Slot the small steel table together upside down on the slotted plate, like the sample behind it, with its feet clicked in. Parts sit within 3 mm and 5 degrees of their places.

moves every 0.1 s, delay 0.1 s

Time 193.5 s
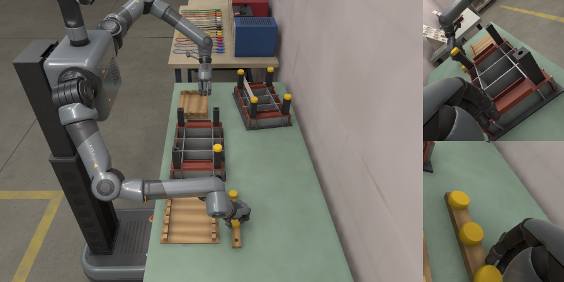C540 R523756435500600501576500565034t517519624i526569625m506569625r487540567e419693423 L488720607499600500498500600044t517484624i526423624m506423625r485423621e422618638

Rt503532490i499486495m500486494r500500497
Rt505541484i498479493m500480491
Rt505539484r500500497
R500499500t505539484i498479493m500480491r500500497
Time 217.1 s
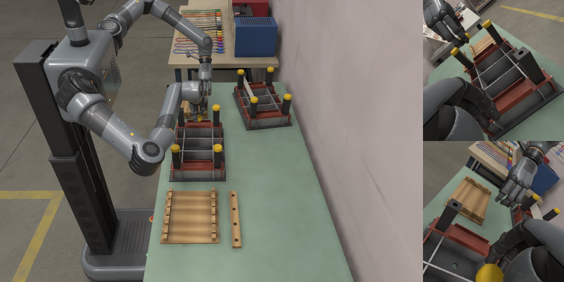C540 R482708538500600500518500598028t516524623i526569625m506570625r486543557e453668428 L488720607499600500498500600044t517484624i526423624m506423625r485423621e422618638

R472501549500486500500
R472501549501486500500
R473502548501486500500
R476503542501488500500
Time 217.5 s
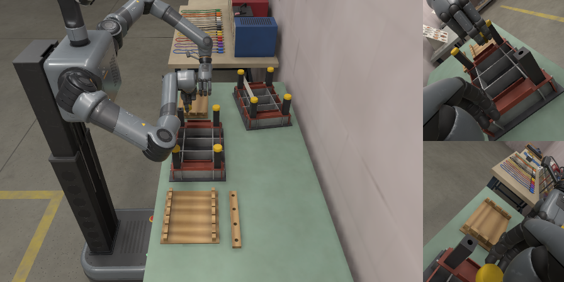C540 R470709559500600499497501600028t516524623i526569625m506570625r486543557e459669446 L488720607499600500498500600044t517484624i526423624m506423625r485423621e422618638

R480506534501491500500
R487510521501494500500
R494512510
R498509503
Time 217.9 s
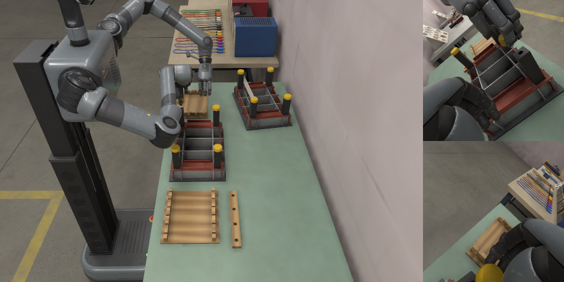C540 R462711574500600500482500598028t516524623i526569625m506570625r486543557e461670461 L488720607499600500498500600044t517484624i526423624m506423625r485423621e422618638

hold
hold
hold
R499505498501499501500
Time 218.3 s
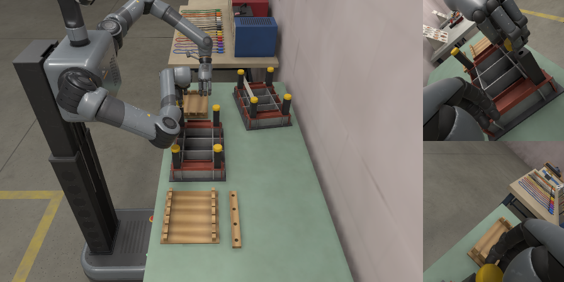C540 R461714575500600500482500598028t516524623i526569625m506570625r486543557e460671462 L488720607499600500498500600044t517484624i526423624m506423625r485423621e422618638

R499509496t507537485m500478490
R500508496501500501500
R500505498
R500503500
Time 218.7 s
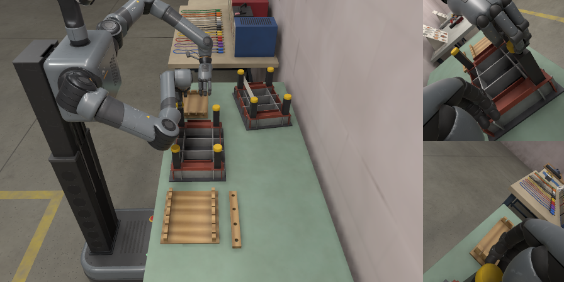C540 R461716574499600501481498598028t518524623i526569625m506569624r486543557e460672460 L488720607499600500498500600044t517484624i526423624m506423625r485423621e422618638

R500503500
R499503500
R500504500
R500504500
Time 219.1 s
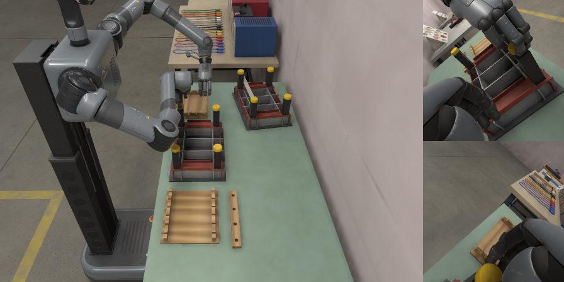C540 R461718574499600502481498598028t518524623i526569625m506569624r486543557e459673460 L488720607499600499498500600044t517484624i526423624m506423625r485423621e422618638

R499504499
R499503499
hold
hold
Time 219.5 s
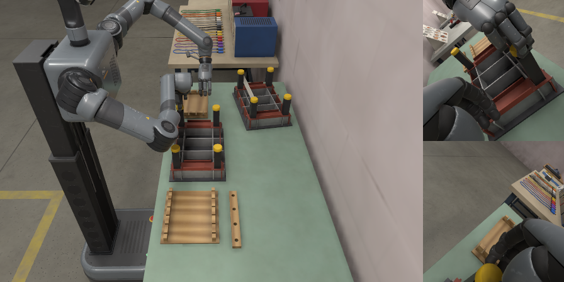C540 R461719574499600502481498598028t518524623i526569625m506569624r486543557e459673460 L488720607499600500498500600044t517484624i526423624m506423625r485423621e422618638

R500500500t503537485m500480491
hold
R499502500
R499504500
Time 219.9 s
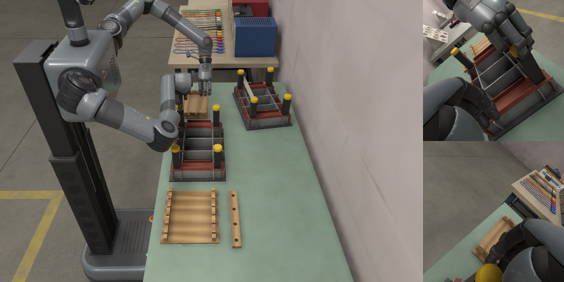C540 R461720574499600502481498598028t517524623i526569625m506569624r486543557e459673460 L488720607499600500498500600044t517484624i526423624m506423625r485423621e422618638

R499505500
R500505500
R500507499
R500507499
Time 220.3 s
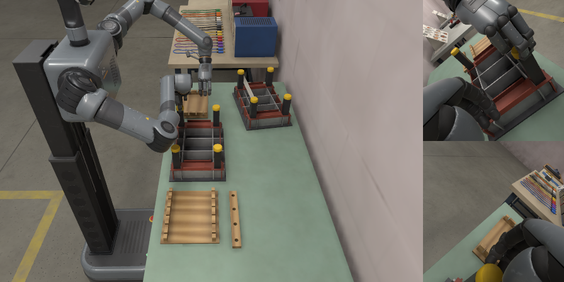C540 R461721574499600502481498598028t517524623i526569625m506569624r486543557e458674460 L488720607499600500498500600044t517484624i526423624m506423625r485423621e422618638

R500504499
R500502499
R500501499
hold
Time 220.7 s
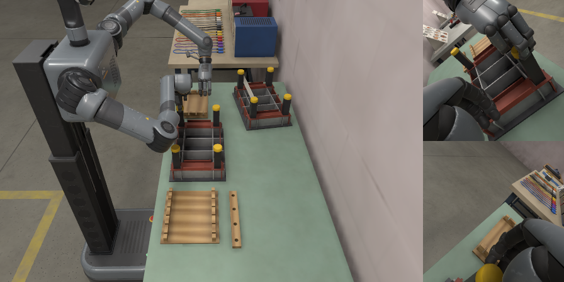C540 R461721574499600502481498598028t517524623i526569625m506569624r486543557e458674460 L488720607499600500498500600044t517484624i526423624m506423625r485423621e422618638

hold
R500501500t503529491i499485496m500484494
R500500500t501510498i500495499m500494498e502496501
Rt500499500i500501500m500501500
hold
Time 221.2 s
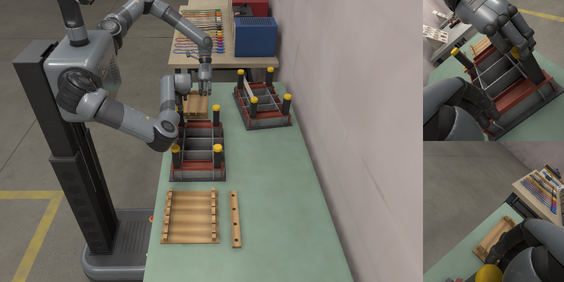C540 R461721574499600502481498598030t517522623i526569625m506569625r486543557e459673460 L488720607499600500498500600044t517484624i526423624m506423625r485423621e422618638

Rt500499500i500502500m500502500
Rt500499500i500502500m500502500
R499496500t500495500i501505500m500505500r500499501
R499491500t500490500i501510500m500512500r500499505
R500482499t500486500i501514500m500515500r500498506
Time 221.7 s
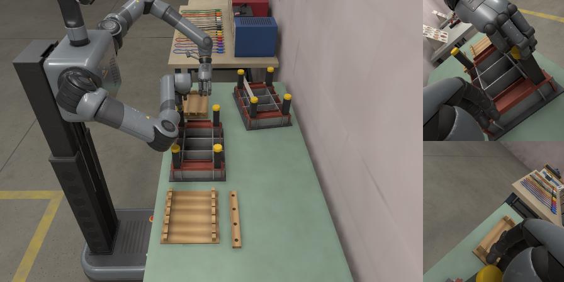C540 R460720574498600502481498598040t517518623i526575625m506575625r487542557e459673460 L488720607499600500498500600044t517484624i526423624m506423625r485423621e422618637

R499473496t500487500i501514500m500514500r500498506
R496466486i501508500m500507500r500499505
R492463476
R490465467r500500502
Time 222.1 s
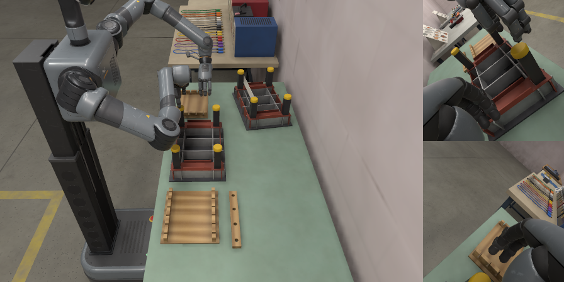C540 R459708570499600502481498598069t517504624i527589625m506590625r487540565e461669457 L488720607499600499498501600044t517484624i526423624m506423625r485423621e422618637

R489469464
R490473468
R492477475
R494482482
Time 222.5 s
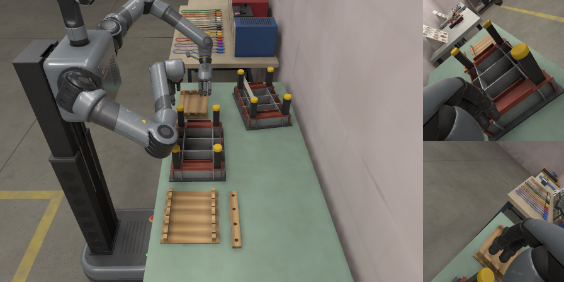C540 R455695556499600502482497598070t517503623i527590625m506590625r487540566e461666444 L488720607499600500498500600044t517484624i526423624m506423625r485423621e422618637

R495487486
R497493492
hold
hold
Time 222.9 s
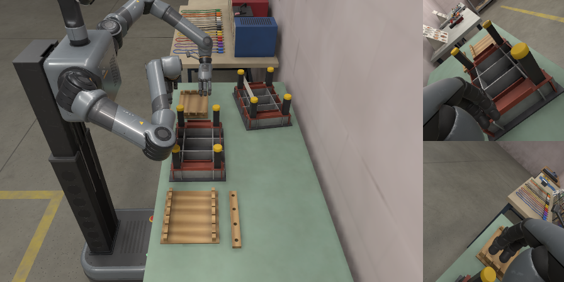C540 R454690551498600502482498598070t517503623i527590625m506590625r487540566e460663439 L488720607499600499498500600044t517484624i526423624m506423625r485423621e422618637

hold
hold
R500499500
hold
hold
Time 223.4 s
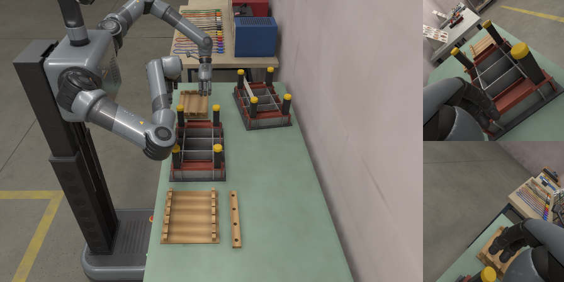C540 R454690551498600502481498598070t517503623i527590625m506590625r487540566e460663439 L488720607499600500498500600044t517484624i526423624m506423625r485423621e422618637

hold
hold
hold
hold
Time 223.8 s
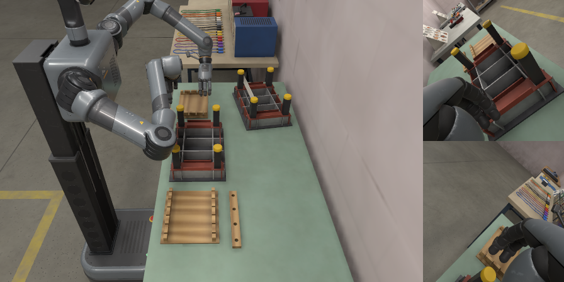C540 R454690551498600502481498598070t517503623i527590625m506590625r487540566e460663439 L488720607499600500498500600044t517484624i526423624m506423625r485423621e422618637

hold
hold
hold
hold
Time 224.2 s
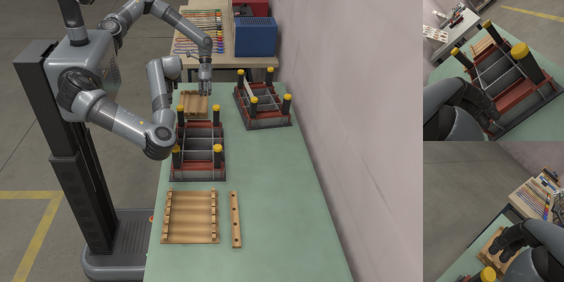C540 R454690551498600502481498598070t517503623i527590625m506590625r487540566e460663439 L488720607499600500498500600044t517484624i526423624m506423625r485423621e422618637

done
